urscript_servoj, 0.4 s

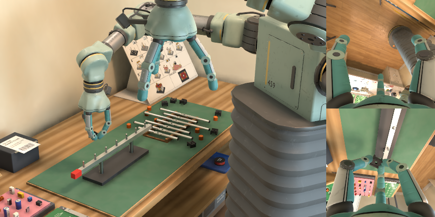R joints 94 52 -110 90 -113 88 85, 523 -352 155, 0 0 -100, -28 96 0, 16, tips 0 -29 148, 8 6 147, -8 6 147. L joints 132 28 -109 67 -108 136 -104, 525 227 536, 0 0 -100, 0 -100 0, 142, tips 0 82 147, 71 -41 147, -71 -41 147. Torso joints 487. Base. Camera 911 1122 906, -35 -85 -40, -92 38 1
servoj([1.6472, 0.9091, -1.9146, 1.5688, -1.9718, 1.5320, 1.4818]) # right
rq_move(226) # right
set_thumb([0.000, -0.029, 0.148]) # right
set_index([0.008, 0.006, 0.147]) # right
set_middle([-0.008, 0.006, 0.147]) # right
servoj([2.3050, 0.4974, -1.8971, 1.1692, -1.8916, 2.3697, -1.8090]) # left
rq_move(0) # left
set_thumb([0.000, 0.082, 0.147]) # left
set_index([0.071, -0.041, 0.147]) # left
set_middle([-0.071, -0.041, 0.147]) # left
set_torso([0.487])
set_base([0.000, 0.000, 0.0000])

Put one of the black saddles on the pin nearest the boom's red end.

servoj([1.6025, 0.6752, -1.9001, 1.3782, -1.9221, 1.5049, 1.2390]) # right
rq_move(253) # right
set_thumb([0.000, -0.017, 0.144]) # right
set_index([0.004, -0.002, 0.144]) # right
set_middle([-0.004, -0.002, 0.144]) # right
servoj([2.3046, 0.4997, -1.8948, 1.1749, -1.8914, 2.3687, -1.8044]) # left
set_base([0.000, 0.000, -0.0001])
